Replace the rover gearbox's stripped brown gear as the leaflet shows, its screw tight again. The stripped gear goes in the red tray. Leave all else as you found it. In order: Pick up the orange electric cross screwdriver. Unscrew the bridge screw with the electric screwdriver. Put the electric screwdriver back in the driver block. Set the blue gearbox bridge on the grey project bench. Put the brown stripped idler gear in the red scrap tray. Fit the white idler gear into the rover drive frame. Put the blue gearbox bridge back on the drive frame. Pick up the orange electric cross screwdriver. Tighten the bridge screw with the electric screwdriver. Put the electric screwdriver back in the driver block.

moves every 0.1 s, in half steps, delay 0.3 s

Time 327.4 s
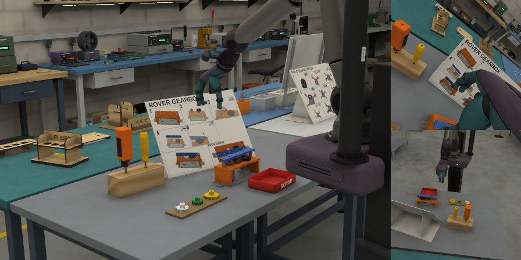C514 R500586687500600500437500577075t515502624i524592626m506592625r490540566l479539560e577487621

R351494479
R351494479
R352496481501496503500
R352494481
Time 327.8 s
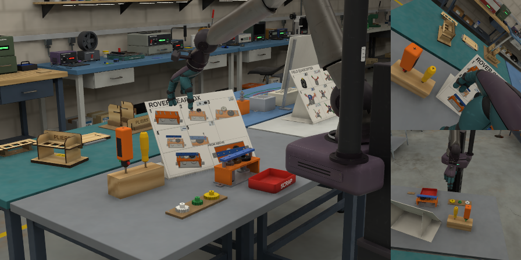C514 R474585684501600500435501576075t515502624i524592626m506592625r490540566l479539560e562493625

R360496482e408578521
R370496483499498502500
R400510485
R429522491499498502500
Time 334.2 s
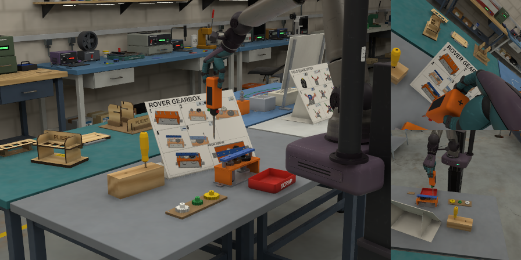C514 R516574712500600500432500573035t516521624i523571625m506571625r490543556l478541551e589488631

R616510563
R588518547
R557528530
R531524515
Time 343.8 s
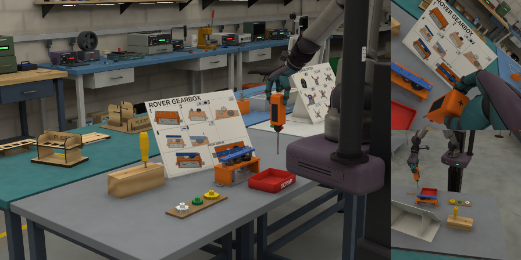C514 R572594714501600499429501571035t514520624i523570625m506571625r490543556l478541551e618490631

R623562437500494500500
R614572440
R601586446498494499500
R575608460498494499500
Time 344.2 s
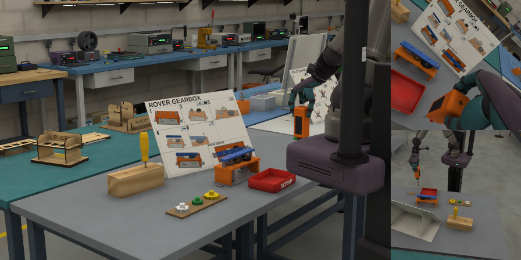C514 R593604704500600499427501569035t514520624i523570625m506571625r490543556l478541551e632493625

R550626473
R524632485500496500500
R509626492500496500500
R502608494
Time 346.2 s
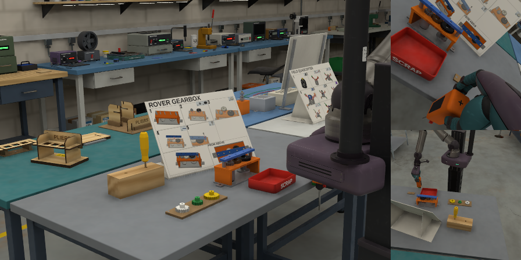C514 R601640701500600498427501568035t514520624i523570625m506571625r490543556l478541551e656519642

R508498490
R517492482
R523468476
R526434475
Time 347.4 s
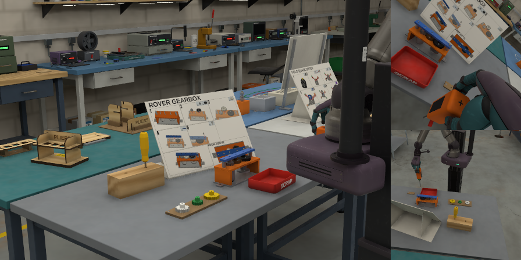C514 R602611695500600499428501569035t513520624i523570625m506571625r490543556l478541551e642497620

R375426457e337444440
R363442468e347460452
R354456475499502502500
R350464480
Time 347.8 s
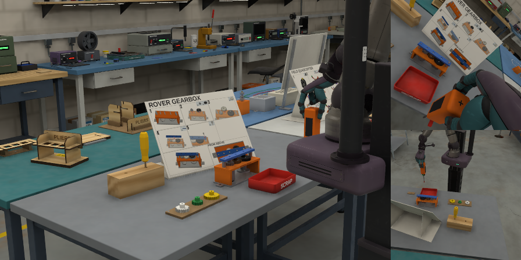C514 R584594688500600498428501570035t513520624i523570625m506571625r490543556l478541551e621485608

R350470482
R349472484499502502500
R350472487
R354472488
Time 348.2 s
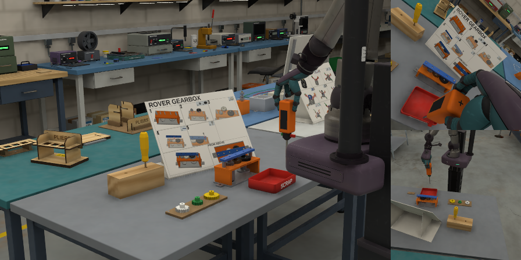C514 R564589685500600498429501570035t513520624i523570625m506571625r490543556l478541551e605482604

R356472489502504501500
R357474487
R355472486
R351472485
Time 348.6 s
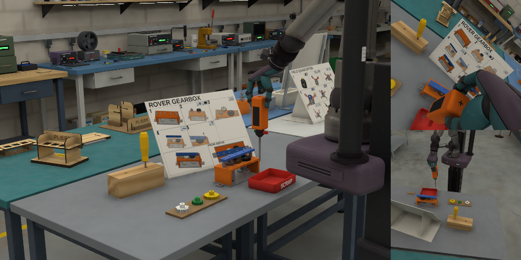C514 R541586683500600497429502571035t513520624i523570625m506571625r490543556l478541551e603482608

R349472484499502502500
R348472486
R349472484
R349472484502504501500
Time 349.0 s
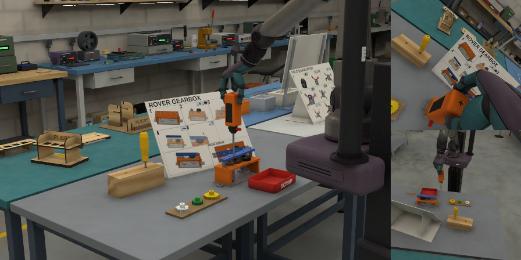C514 R516582681500600498430502572035t513520624i523570625m506571625r490543556l478541551e597483616

R349472484
R348474486
R347480490501502503500
R348488494
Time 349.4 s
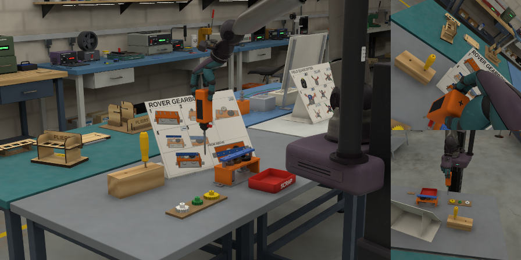C514 R492578679500600498431502573035t513520624i523570625m506571625r490543556l478541551e586486624

R348498499499502502500
R350508506e384572549
R353520511502502501500e381584546
R356530518502502501500
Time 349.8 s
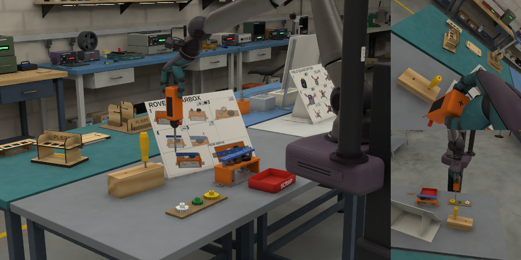C514 R471576679500600498432502573035t513520624i523570625m506571625r490543556l478541551e570493632

R364534519
R377536519501502503500
R404538516501502503500
R437542510t506542483
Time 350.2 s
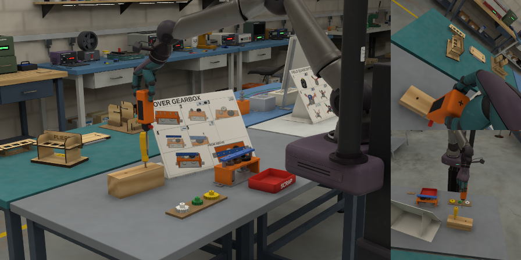C514 R448580681500600498433502574035t513520624i523570625m506571625r490543556l478541551e552506639

R468534506
hold
hold
hold
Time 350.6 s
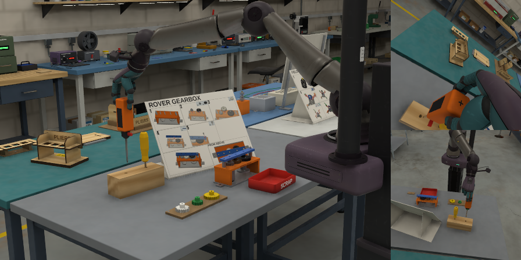C514 R435587683500600498433502575035t514520624i523570625m506571625r490543556l478541551e540518640

hold
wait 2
R506494500
hold
hold
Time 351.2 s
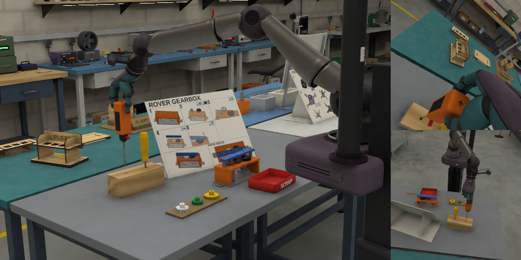C514 R434588684499600498433501575035t514520624i523570625m506571625r490543556l478541551e539519640

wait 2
R504508499500502500500
R505520498500504500500
R505534498
R504540499
R504546499
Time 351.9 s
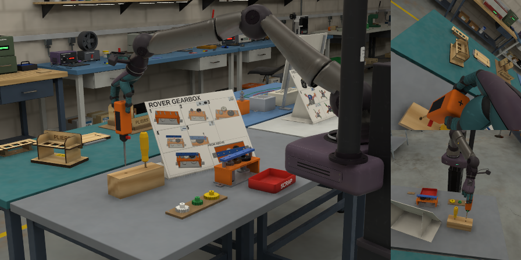C514 R435590684499600498434501575035t514520624i523570625m506571625r490543556l478541551e539519640

R504554499
R504562499
R503566499
R504560499
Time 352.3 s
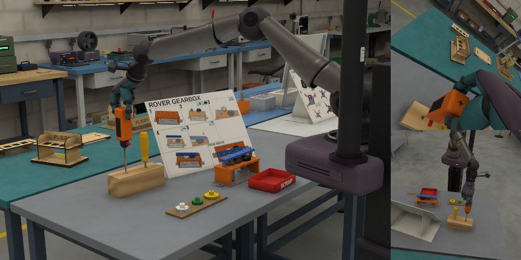C514 R435597684499600498435501576035t514520624i523570625m506571625r490543556l478541551e538521640

R503552499
R504538499
R504526499
hold
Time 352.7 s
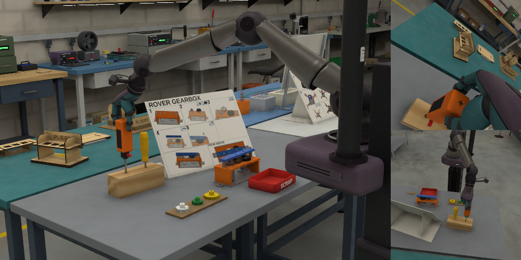C514 R435606684499600498435501576035t514520624i523570625m506571625r490543556l478541551e536524641

hold
hold
R503498499
hold
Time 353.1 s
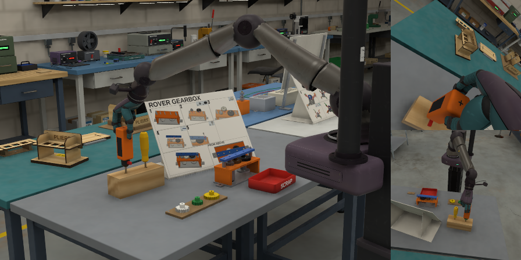C514 R435611684499600498435501576035t514520624i523570625m506571625r490543556l478541551e535525641

Rt503523494i499488497m500489496
Rt501500500i500499500m500499500
R504486499t500498500i500502500m500502500
R504470499t500497500i500504500m500504500
R504446499t500492500i500510500m500510500r500499502l500499501
R504420499t501490500i500512500m500512500r500497503l501498505e518480504
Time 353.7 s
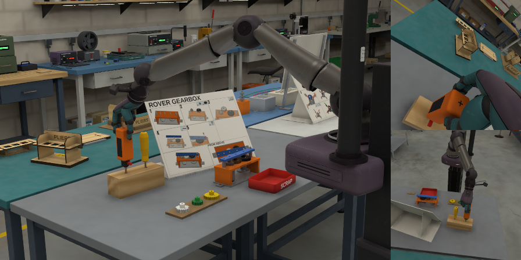C514 R435610684499600498435501576040t514517624i524572626m507572625r490543556l478541551e535526641

R523418506t501494500i500507500m500507500r500498506l500499504e531466508
R557438519500498500500t501499500m500502500r500499504l500499503
R594472534t500502500l500500503
R620500543500496500500r500500502
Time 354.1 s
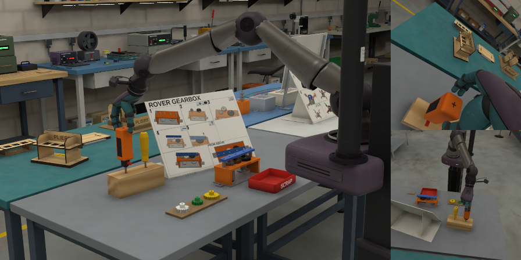C514 R435601684499600498435501576060t515509624i524583626m507584625r490540560l478540554e537522641

R634518548500496500500t500501500r500500502l500500503
R638528547500494500500r500500502
R640532548500494500500r500500502
R642532549500494500500r500500502l501500501
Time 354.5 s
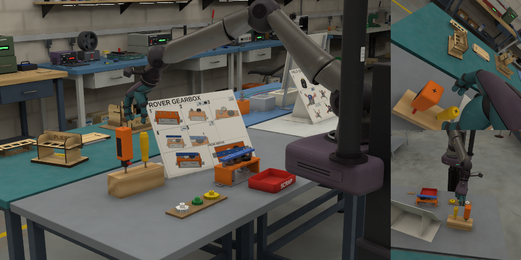C514 R453599690499600499433500574058t515510624i524583626m507583625r490540563l478539558e549512643

R641532551r500500502
R641532551500496500500
R639534550500496500500
R639534550501494498500e587488536
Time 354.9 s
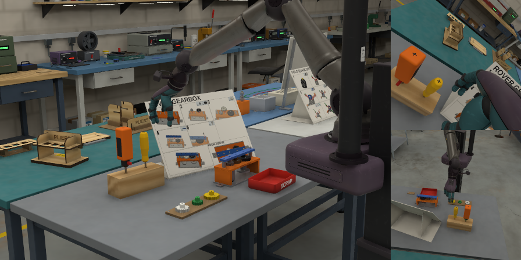C514 R474604698499600499431500572058t515510624i524583626m507583625r490540566l479539559e561505646

R640534548501494498500
R641532551501494498500
R642532549500494500500
R639532550
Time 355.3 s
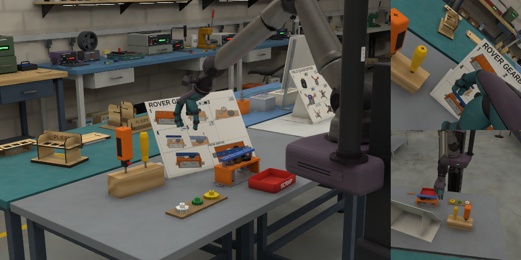C514 R495610706500600499429500570058t515510624i524583626m507583625r490540566l479539559e574503651

R639534550500496500500
R639532550500496500500
R634532546500494500500
R627530543
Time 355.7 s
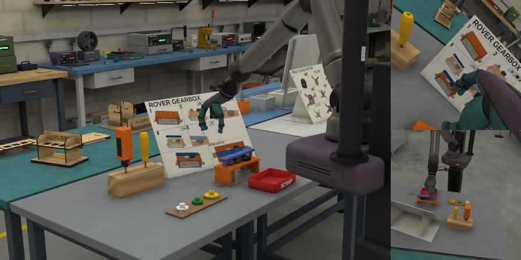C514 R514614713500600499427500569058t515510624i524583626m507583625r490540566l479539559e589504656

R604534536502496501500
R576540526
R544538515
R521526505
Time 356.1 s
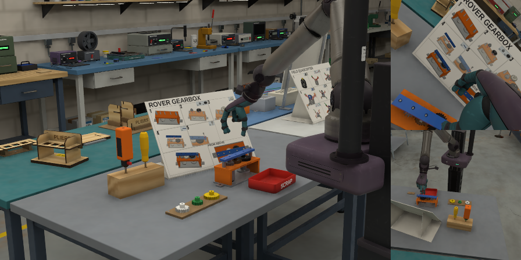C514 R534619720500600500426500567058t515510624i524583626m507583625r490540566l479539559e607509662

hold
hold
hold
hold
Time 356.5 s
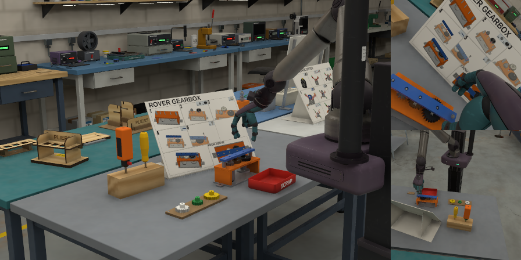C514 R539624722500600500425500567058t515510624i524583626m507583625r490540566l479539559e611512664

hold
hold
hold
R499500497
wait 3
R490514486t500506500i500494500m500494500
R481530476t500504500i500499500m500498500
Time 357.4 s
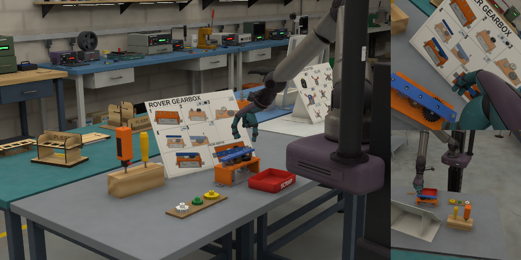C514 R539625722500600500425500567058t515510624i524583626m507583625r490540566l479539559e611512664

R476546471500498500500t501518498i499492499m499492499r500500498l500500499
R479556476t500504500i500495500m500495500r499500500l500499500
R487554483t500503500i500495500m500495500r500500501
R495546490t500499500i500499500m500499500r500500501l500500501
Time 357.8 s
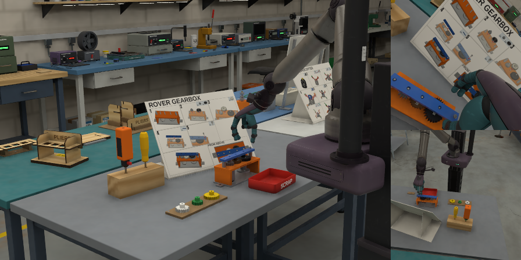C514 R537628720500600500425500566046t515518624i523579625m506579625r490540566l479539559e605512665

R499530496t501517497i499492499m500493498r500500498l500501499
Rt500500501i500498500m500498500r500500501l501500500
Rt500508499i500494499m500494499r500500499l501500499
R501500498t499492501i501502500m500501501r500500501l500500501
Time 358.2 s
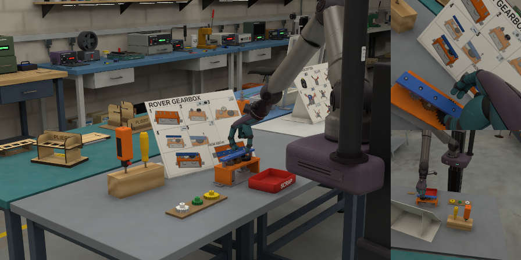C514 R535635718500600500425500566037t515522624i523574625m506574625r490540566l478539560e598514667

Rt500494501
Rm500503501
Rt500504500i500497500m500496500
R501502498t500506500
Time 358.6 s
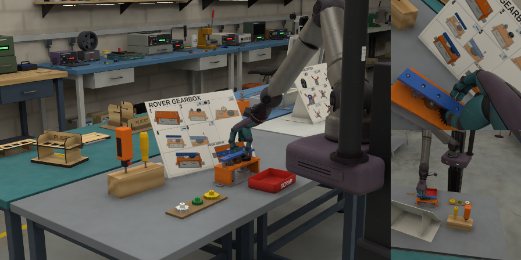C514 R535637718500600500425500566030t515525624i524570625m506570625r490540566l479539559e597514667

R501504498t500506499i500496500
R501506498t500505500i500497500m500496500
Rt500504500i500497500m500496500
Rt500498500i500496500m500496500
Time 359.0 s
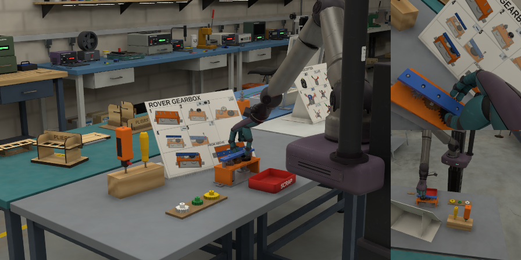C514 R535637718500600500425500566025t515527624i524568625m506567625r490540566l478539560e597514667

Rm500501500
Rt500502499i500501500m499500500
Rt501513497i499497499m500496498r500500499l501500499
R501496496497500501500t502522494i499492498m500490497r500500497l501500497
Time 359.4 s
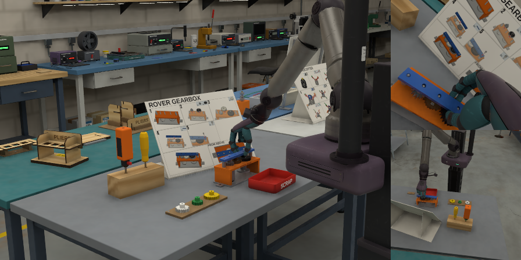C514 R535637718500600500425500566023t515526624i524564625m506564625r490540566l478539560e597514667

R501492498494500504500t503527491i498488496m500487495
R501488498494500506500i498488496r500500497l501500497
R502484501494500506500i498487496m499486494r500500497l501500497
R502478501r500500497
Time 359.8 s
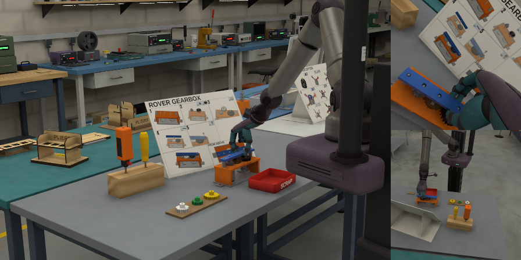C514 R535637717500600500425500566019t515530624i524564625m506564625r490540564l479539558e599515668

R501476498r500500497l500500498
R501472498
R501472498503500499500i499488496m499487495r500501497l500500498
R501476498
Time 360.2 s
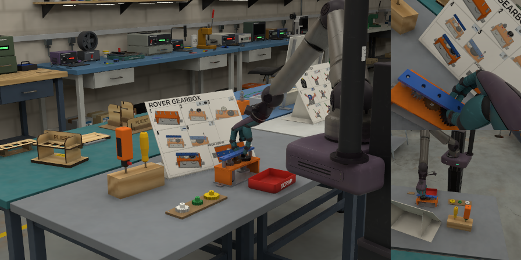C514 R535635718497600496425500566018t515530624i523564625m506564625r490540560l479539554e606517669

hold
Rt502526490r500501499l500501499
hold
hold
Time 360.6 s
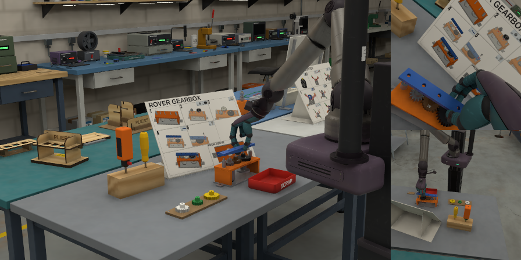C514 R535631718497600497425500566018t516530624i524564625m505563625r490541557l479539552e606514667

R481496483r499501499l500501499
R461492466
R432482445
R415470433
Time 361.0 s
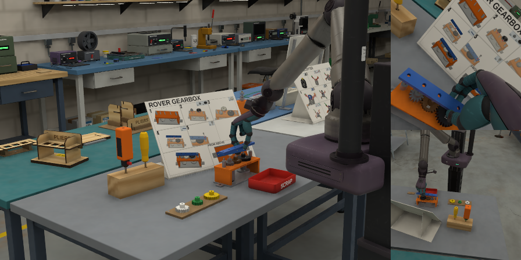C514 R535631718497600497425500566018t516531624i524564625m505564625r490541557l478540552e606514666

R404460423
R398458416
R394472415
R393492412
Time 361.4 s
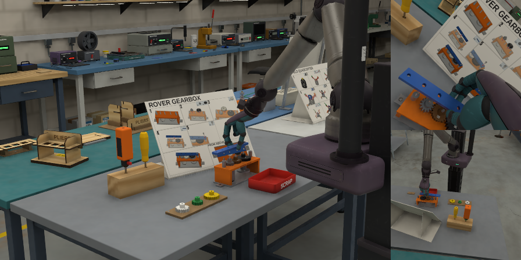C514 R525629710497600497425500566018t515531624i524564625m505564625r490542556l478541551e591507660

R396522416
R400548421
R409572427e344544432
R419588434e347562435
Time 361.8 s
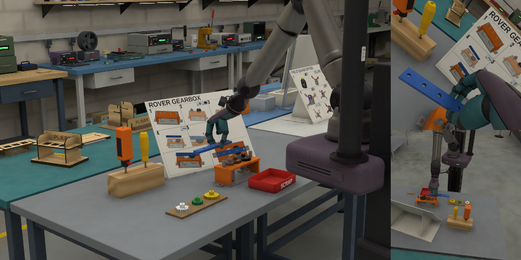C514 R506626696497600497425500566018t515531624i524564625m505564625r490542556l478541551e571502649

R434602446
R451610458
R469606473
R486596485
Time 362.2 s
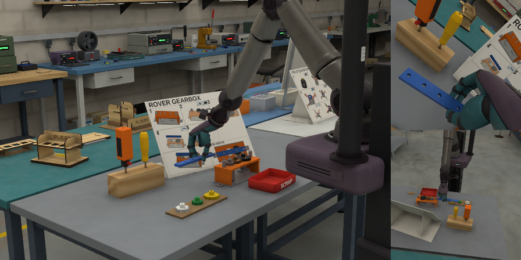C514 R494636686498600497425500566018t515531624i524564625m505564625r490542556l478541551e548510639

R496574492
R501554498t501525490r500501499l500501500
R503530499
R503514499
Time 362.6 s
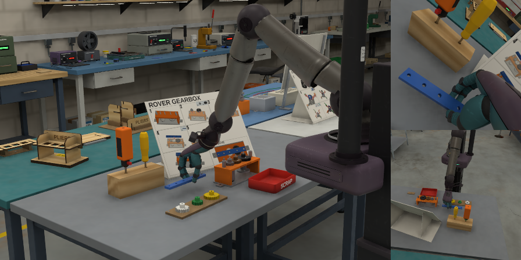C514 R489653682498600497425500566018t515531624i524564625m505564625r490542556l478541551e535522637

R503504499
hold
hold
R503500499t501513496i499494498m500493497
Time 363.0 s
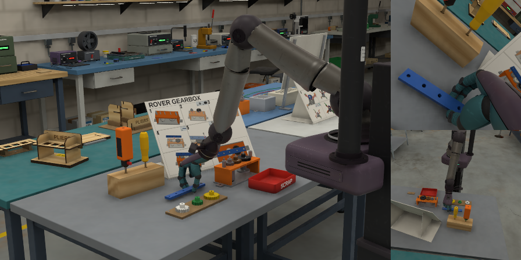C514 R489658682497600498425500566018t515531624i524564625m505564625r490543556l478542551e532526637

R503494499t500501500i500500501m500500501
R503482499t500498500i500502500m500502500
R504464499t500497500i500504500m500504500
R509440505t500490499i500510499m500510499r500499502l500499501
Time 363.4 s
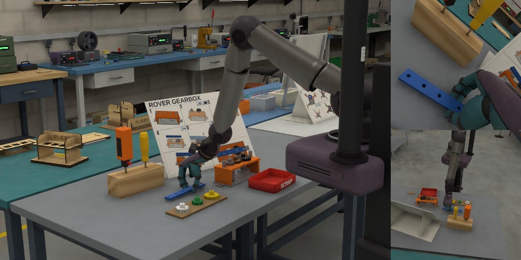C514 R488658682498600498425500566020t515529624i524565625m505564625r490543556l478542551e532526637

R520422511t500487500i500512500m500513500r500498506l501498505
R542414527t500491500i500508500m501509500r500499504l500499503
R563410545501500498500r500497504l501499505
R582410558r500498504l500500503
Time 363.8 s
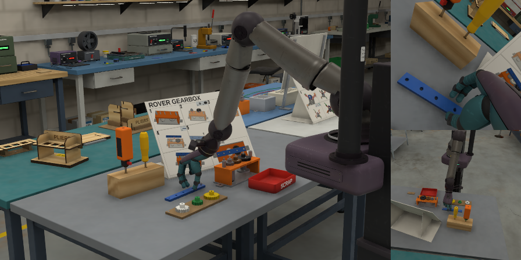C514 R489652682498600498425500566034t515523624i524572625m505571625r490542557l478541552e536520637

R591410563l500500502
R597418567503500499500l500500502
R601426569503500499500r500501502
R604438574
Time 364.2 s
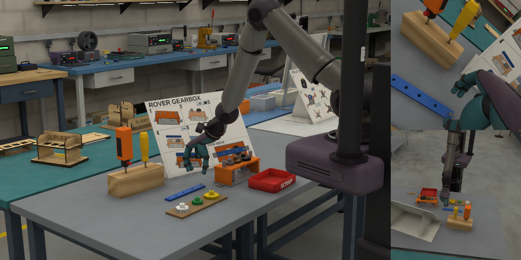C514 R498639688498600498425500566046t515516624i524577625m506578625r490539563l478540557e552509643

R608448575501500498500
R604460574501500498500l501499501
R596470567503500499500r500500501
R575492551
